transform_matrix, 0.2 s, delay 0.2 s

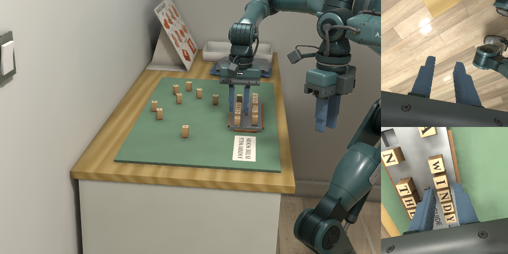R 257 -393 42, 1 0 -100, 67 -74 0, 27. L 414 6 149, 0 1 -100, -100 1 0, 27. Base. Camera 1353 629 562, -62 -69 -36, -75 66 2
right matrix: 0.738 0.675 0.006 0.257 0.675 -0.738 0.002 -0.393 0.006 0.002 -1.000 0.042; gripper: 0.027
left matrix: -0.013 -1.000 0.003 0.414 -1.000 0.013 0.008 0.006 -0.009 -0.003 -1.000 0.149; gripper: 0.027
base: 0.000 0.000 0.000

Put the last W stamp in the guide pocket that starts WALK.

right matrix: 0.697 0.717 0.008 0.288 0.717 -0.697 0.003 -0.416 0.008 0.003 -1.000 0.075
left matrix: -0.013 -1.000 0.004 0.414 -1.000 0.013 0.008 0.006 -0.008 -0.003 -1.000 0.149
